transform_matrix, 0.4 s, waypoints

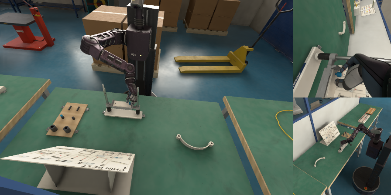R 542 35 128, 56 -32 -76, 50 86 1, 12, tips 12 23 104, 12 56 105, 6 38 59, -8 34 53, -18 34 46. Base. Camera 1049 179 741, -68 -6 -73, -15 99 6
matrix: -0.656 0.503 0.563 0.542 0.388 0.864 -0.320 0.035 -0.648 0.008 -0.762 0.128; gripper: 0.012; thumb: 0.012 0.023 0.104; index: 0.012 0.056 0.105; middle: 0.006 0.038 0.059; ring: -0.008 0.034 0.053; little: -0.018 0.034 0.046
base: 0.000 0.000 0.000

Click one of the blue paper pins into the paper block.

matrix: -0.691 0.503 0.518 0.542 0.410 0.864 -0.292 0.036 -0.595 0.011 -0.804 0.134; gripper: 0.010; thumb: 0.012 0.024 0.104; index: 0.013 0.056 0.106; middle: 0.006 0.037 0.061; ring: -0.008 0.034 0.055; little: -0.017 0.033 0.050
